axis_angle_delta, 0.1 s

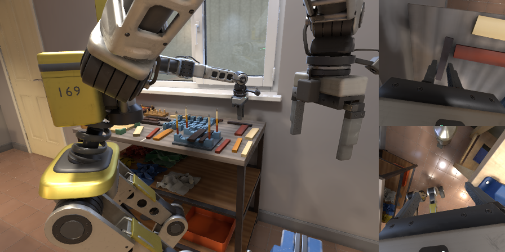R 398 -284 231, 0 0 -100, 0 -100 0, 110. L 585 445 50, 11 11 -99, -70 -70 -15, 25. Base. Camera 86 -614 402, 19 93 -33, 98 -21 -4

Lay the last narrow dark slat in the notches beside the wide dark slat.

right position: 0.0 0.0 0.0
left position: 0.0 -0.1 -1.9; rotation: -0.90 -0.42 -0.12 0.1
base: 0.0 0.0 0.0
